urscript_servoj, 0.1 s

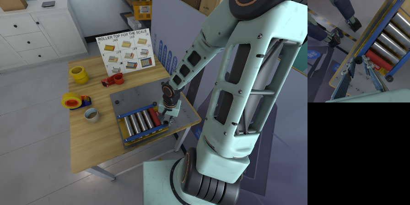R joints 20 26 30 141 -35 20 -119, 328 42 95, 0 2 -100, 34 94 2, 26. Torso joints 327. Camera -6 131 734, 59 -3 -80, -6 -100 0
servoj([0.3560, 0.4460, 0.5172, 2.4627, -0.6180, 0.3448, -2.0837])
rq_move(206)
set_torso([0.327])

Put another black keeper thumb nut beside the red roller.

servoj([0.3308, 0.4598, 0.4911, 2.4617, -0.6402, 0.3297, -2.0620])
rq_move(214)
